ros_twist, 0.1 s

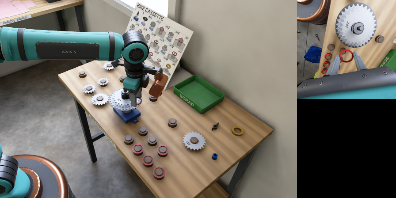R 564 -356 150, 0 -1 -100, 92 40 0, 42. Base. Camera 97 -847 789, 54 49 -69, 68 -73 0

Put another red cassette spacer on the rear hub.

twist: {linear: {x: 0.038, y: 0.181, z: 0.034}, angular: {x: 0.00, y: 0.00, z: 0.00}}
gripper: {position: 0.032}
cmd_vel: {linear: {x: 0.000, y: 0.000}, angular: {z: 0.00}}
